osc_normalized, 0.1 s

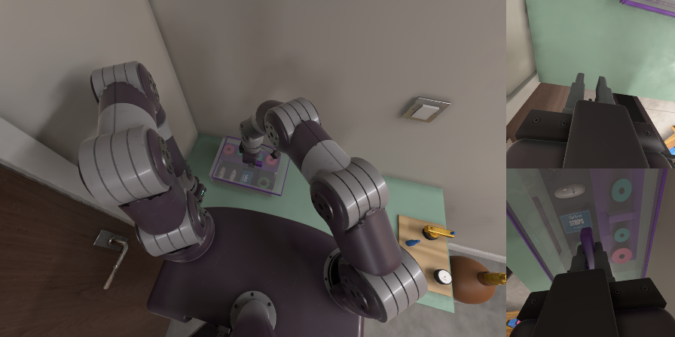R 408 124 917, 0 -1 -100, 100 -2 0, 15. L 205 283 927, 0 0 -100, -1 -100 0, 22. Base. Camera 3 18 1723, 42 11 -90, 25 -97 0

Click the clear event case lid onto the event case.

[0.023, 0.045, -0.025, 0.000, 0.000, 0.000, 1.00, 0.000, 0.000, 0.000, 0.000, 0.000, 0.000, 0.53, 0.000, 0.000, 0.000]
